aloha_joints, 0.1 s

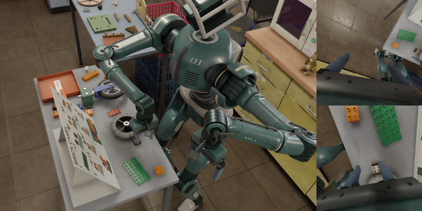R joints 82 9 -100 105 -101 80 19, 337 38 69, 0 1 -100, 98 -19 0, 52. L joints 129 86 -107 123 105 -106 39, 321 372 278, 0 0 -100, 0 -100 0, 110. Torso joints 419. Base. Camera 811 729 1129, -43 -55 -71, -82 57 5
[2.249, 1.496, -1.870, 2.146, 1.825, -1.858, 0.681, 1.00, 1.433, 0.162, -1.753, 1.838, -1.762, 1.404, 0.325, 0.48, 0.419, 0.000, 0.000, 0.000]

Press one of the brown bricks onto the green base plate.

[2.250, 1.496, -1.870, 2.146, 1.825, -1.859, 0.680, 1.00, 1.432, 0.273, -1.771, 1.894, -1.777, 1.385, 0.273, 0.48, 0.419, 0.000, 0.000, 0.000]
